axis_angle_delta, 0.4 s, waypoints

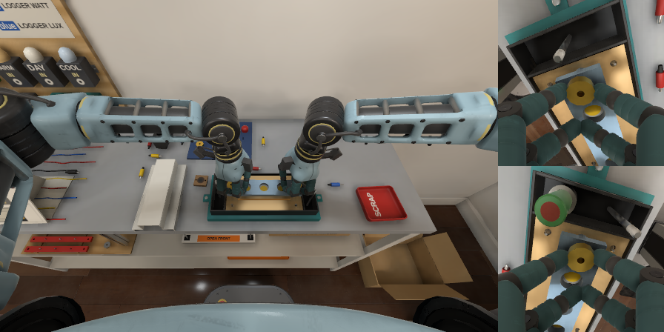R 393 -112 888, -3 10 -99, -96 -27 0, 19, tips 18 -18 130, 19 18 131, -19 6 126, -19 -5 126. L 392 29 887, -4 -10 -99, 93 -36 0, 19, tips 19 17 130, 19 -18 131, -19 -6 126, -19 6 126. Base. Head 0 55. Camera 126 -1 1363, 57 0 -82, 0 -100 0

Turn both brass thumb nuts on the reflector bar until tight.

right position: 1.4 -0.1 0.1; rotation: 0.00 -0.01 -1.00 44.9; gripper: 0.4; thumb: 0.0 1.5 -0.5; index: 0.0 -2.3 -1.0; middle: 0.0 -0.9 -0.4; ring: 0.0 0.9 -0.4
left position: -1.0 0.9 0.1; rotation: 0.00 0.00 -1.00 44.9; gripper: 0.5; thumb: 0.0 -1.1 -0.4; index: 0.0 1.7 -0.7; middle: 0.0 0.3 -0.2; ring: 0.0 -0.3 -0.2
base: 0.0 0.0 0.0
